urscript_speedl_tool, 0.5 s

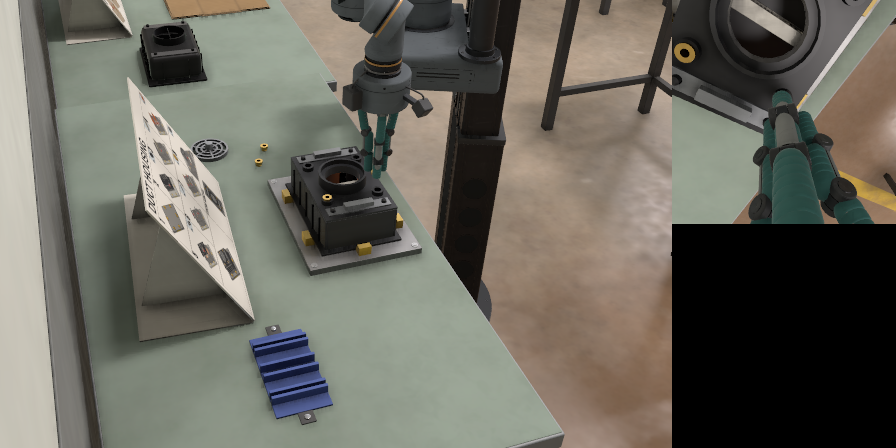R 93 852 1274, 0 100 1, -6 -1 100, 15. Base. Camera 998, 1 61 79, 100 -2 0

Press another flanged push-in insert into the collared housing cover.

speedl(in_tool([-0.010, -0.007, 0.026, 0.00, -0.02, -0.02]), a=5)
rq_move(241)
set_base([0.000, 0.000, 0.000])
